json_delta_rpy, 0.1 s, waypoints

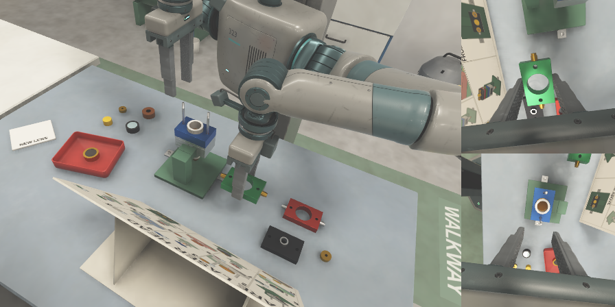R 429 50 1106, 0 0 -100, 96 29 0, 56. L 444 281 969, 0 0 -100, -96 -29 0, 55. Camera 791 497 1495, -54 -41 -73, -68 73 9

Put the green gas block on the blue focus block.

{"right": {"position": {"x": 10.8, "y": -67.4, "z": -63.4}, "rotation": {"roll": 0.1, "pitch": 0.1, "yaw": -0.3}}, "left": {"position": {"x": -3.5, "y": -25.0, "z": 93.2}, "rotation": {"roll": 0.5, "pitch": 0.0, "yaw": 0.2}, "grip": 0.35}}
